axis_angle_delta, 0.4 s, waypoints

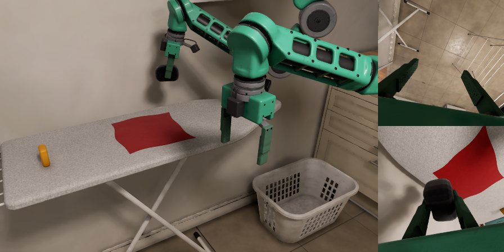R 239 -550 1059, 12 -18 -98, 62 78 -7, 44. L 403 -1 1070, 0 0 -100, 0 100 0, 104. Base. Camera 873 416 1453, -53 -70 -47, -80 60 0

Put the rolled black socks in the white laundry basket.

right position: -10.8 -1.1 1.2; rotation: -0.02 0.13 -0.99 8.9; gripper: 4.3
left position: 0.0 0.0 0.0; rotation: 0.23 -0.97 -0.05 0.1
base: 0.0 0.0 0.0
